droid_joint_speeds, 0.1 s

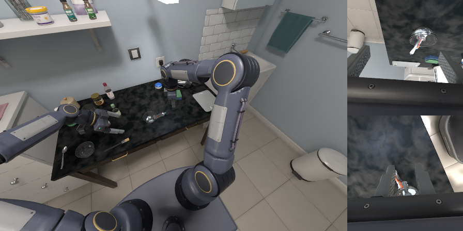R joints -4 28 -1 88 -26 68 -51, 497 -247 186, -2 -8 -100, -91 42 -2, 31. L joints 31 42 45 94 -8 51 -79, 502 87 168, 2 -67 -74, 100 3 1, 110. Torso joints 458. Camera 41 -32 705, 56 -26 -79, -43 -90 0

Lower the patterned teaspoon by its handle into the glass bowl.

done
